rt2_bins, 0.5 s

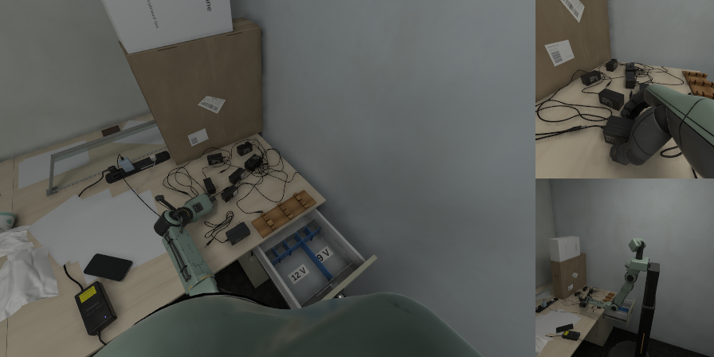R 704 -147 204, 56 -2 -83, -4 -100 0, 62, tips 19 16 148, 30 97 150, 8 97 150, -13 48 80. Base. Head -39 50. Camera 90 -48 1040, 49 -40 -77, -63 -78 0

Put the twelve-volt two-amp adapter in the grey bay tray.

0 128 128 127 128 128 128 149 128 135 128 128 121 128 128 121 128 128 128 128 128 128 128 128 128
